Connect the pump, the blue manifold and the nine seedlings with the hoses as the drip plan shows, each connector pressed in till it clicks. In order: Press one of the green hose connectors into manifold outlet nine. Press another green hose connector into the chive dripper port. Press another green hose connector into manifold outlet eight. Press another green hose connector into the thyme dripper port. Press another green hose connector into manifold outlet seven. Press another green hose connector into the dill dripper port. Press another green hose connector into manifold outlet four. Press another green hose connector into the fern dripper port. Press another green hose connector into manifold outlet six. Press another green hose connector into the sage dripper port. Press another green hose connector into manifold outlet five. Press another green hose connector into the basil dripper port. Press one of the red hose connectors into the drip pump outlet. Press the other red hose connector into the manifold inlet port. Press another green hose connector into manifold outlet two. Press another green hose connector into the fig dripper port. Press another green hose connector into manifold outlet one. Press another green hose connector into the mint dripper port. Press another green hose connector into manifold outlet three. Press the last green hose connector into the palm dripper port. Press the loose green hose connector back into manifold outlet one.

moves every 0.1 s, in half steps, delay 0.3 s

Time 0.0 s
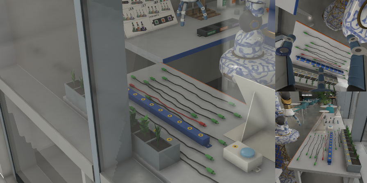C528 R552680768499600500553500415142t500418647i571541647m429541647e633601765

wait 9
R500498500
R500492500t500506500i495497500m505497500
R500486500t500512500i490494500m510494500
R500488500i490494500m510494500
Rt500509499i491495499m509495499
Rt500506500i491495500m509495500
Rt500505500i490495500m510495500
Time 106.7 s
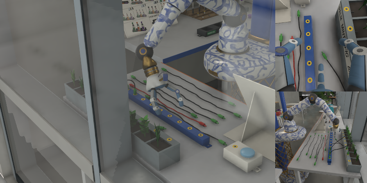C528 R515730637529581449405532497106t500436646i552530646m448529647e551627700

R489484495544574485500t500509500i490494491m511494492
R489492495543576489500t500509500i490494487m511494488
R487498494543578493500t500509498i490494490m510494490
R487506494541580497500t500511493i491494494m509495493
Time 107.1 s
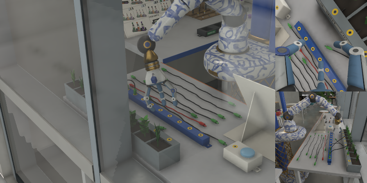C528 R512725636521592466424537553080t500445647i538523646m461522646e560626692

R489512495538580500500t500512489i496498498m503498497
R489518495535580505500t500512488i496498499m503498499
R489522495536580508500t500511492i498499500m502499500
R489526495534578511500t500509496
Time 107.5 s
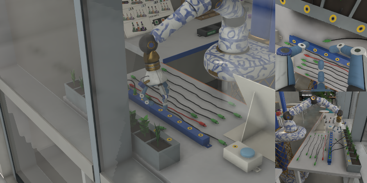C528 R510724636515597482462522590056t500455646i527516634m473516634e567632683

R486530496529572513500t500503502i493496497m507496497
R488530497519552511500t500494503i499500500m501500500
R490526498512530508500t500498499
R494516499505514504500t500504497i502501501m499501501
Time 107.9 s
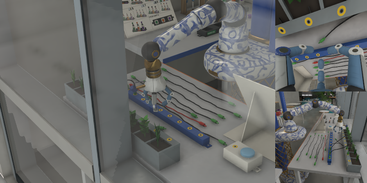C528 R507729635506600504524494597038t500472633i523513632m477513633e569644676

Rt500506498i502501501m499501501
hold
Rm499500500
hold
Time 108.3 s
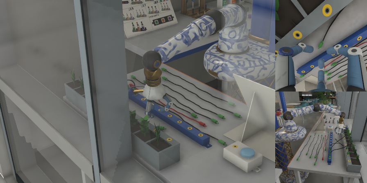C528 R505734635503599513549487586036t500471633i521513632m479513632e567653674

hold
R506504525498494499500t500501499i499499499m501499499
R511514547498488499500t500504498i495497498m506497498
R508528539t500501499i499499499m501500499e520486494
R502542514t500504499i495497498m505497498e506518492
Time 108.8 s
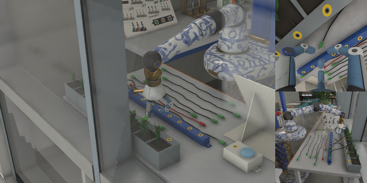C528 R505734635503599513549487586035t500474633i522513633m478513632e568653673

R499552502t500500501i500500501m499500501
R500552500t500501499i497498499m503498499
R499550502t500499501i501501502m498501502
R498550499i501501501
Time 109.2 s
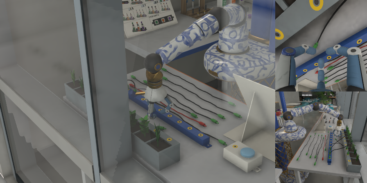C528 R507741641503599512545488589027t500478632i519511631m481511631e571650672

R500544500
R500538500t500502501i500500501m501500501
R500528500t500503499i497498499m503498499
R500520500t500502500i498499500m502499500
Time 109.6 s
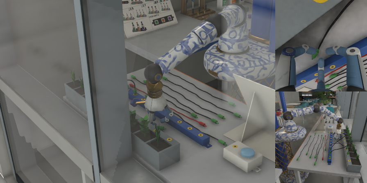C528 R507752641503599513545487589028t500477632i519511632m481511632e570656672

R500512500t500504501i496497500m504498500
R500508500t500502502i496498500m504498500
R500508500501500498500i496498500
Rt500501502i496498500m504498500
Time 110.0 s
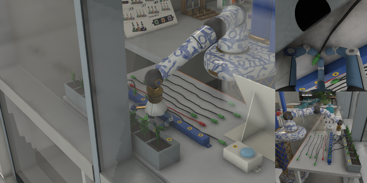C528 R506757641502599512545488589023t500481630i517510632m482510632e569660671

R500508500i496497500m504498500
Rt500496503m499500501
R500508500i496497501
Ri496498501
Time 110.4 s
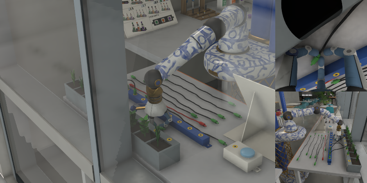C528 R506757641503599512545488589014t500485630i513508632m487508632e568660672

Ri496498501
R499508497i496498501
Ri496498501
Ri496497501
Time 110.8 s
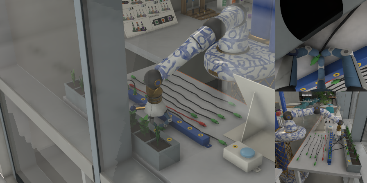C528 R506757640503599512545488589011t500485630i509505632m487508632e568661672

Ri497497501
Ri497497501
Rt500500502i499499499m502498499
Rt500504500i495496495m507496496
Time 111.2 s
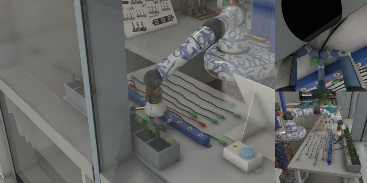C528 R506757640503599512545488589008t500484630i504503632m486509632e567661672

Rt500507497i491494491m511493492
R502504501t500507497i489493490m511493492
R503500503
R503494503i489493491m508495495
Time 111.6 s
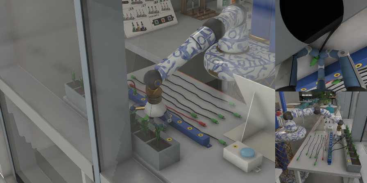C528 R506757640503599512545488589004t500486630i502502631m489507631e567661672

R502488501
R500480500t500505499i491494494m505497497
R500474500t500503500i494496496m502499498
R499464502m502498498
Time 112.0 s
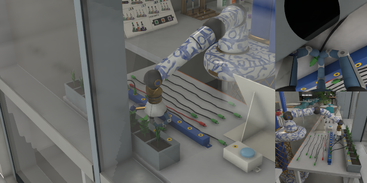C528 R506757640503599512545488589002t500486630i502502631m491505630e568661672

R500454509m503498498
R500430529501494498500
R500408553500486496500
R499404583498474495500t500504498i493495494m504497497e522404523
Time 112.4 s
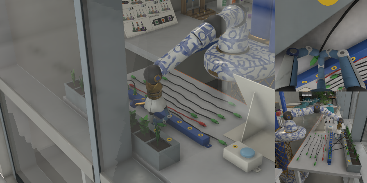C528 R506750640503599512545488589003t500486631i502502633m490506631e568657672

R496416608499464493500t500505498i492494493m505497496
R491426624500456491500t500506497i491493492m507496495
R487432628498450490500t500507497i489493491m508495495
R480436629493448490500t500508496i488492490m509495494
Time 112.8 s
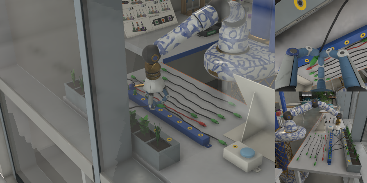C528 R506735650503599511536488593003t500486631i502502633m490506631e572642675

R474438629490448493500t500509495i487491488m510494492
R462438626479448502500m511494492
R452438623469450510500
R440442616460450524500
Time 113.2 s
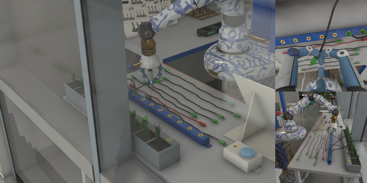C528 R502719679505600508498492600002t500487632i502502633m491506631e572623687

R427448605455450536500
R416454587454450547500i487491488e474462618
R404456575456452557500e467484606
R392462558461458566500e455502592
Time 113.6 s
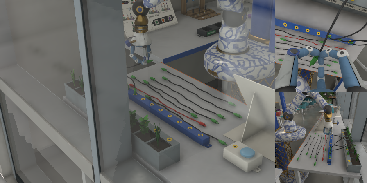C528 R491707703494599485462512592001t500487632i502502633m491505632e567607709

R380464546463464571500i487491488e444520584
R371468531464472574500e428540575
R365474517459482574500e416562567
R361486506452492570500
